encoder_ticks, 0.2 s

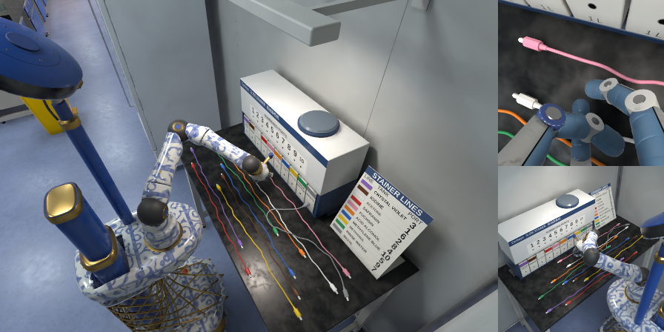R joints -53 61 -79 114 -77 -75 -142, 590 75 894, 46 36 -81, -13 -88 -46, 21, tips 0 28 103, 12 7 147, -12 7 147. Torso joints 481. Base. Camera 114 -739 1892, 31 64 -70, 88 -47 -3
1449,2740,1150,3347,1175,1198,433,21,0,28,103,12,7,147,-12,7,147,481,0,0,2048

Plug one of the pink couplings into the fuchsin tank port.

1462,2752,1178,3281,1178,1173,402,21,0,28,102,12,7,147,-12,7,147,482,0,0,2048
